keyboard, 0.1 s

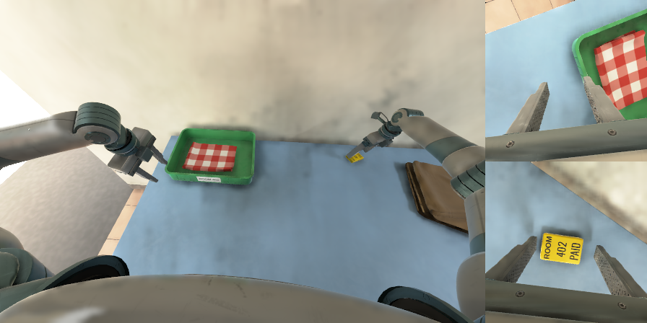R 603 639 554, -7 98 19, 93 0 36, 100. L -302 477 329, 2 98 21, 28 -21 94, 60. Base. Head 5 52. Camera 679, 0 79 61, 100 0 0

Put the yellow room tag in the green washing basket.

R> f4 s1 z3
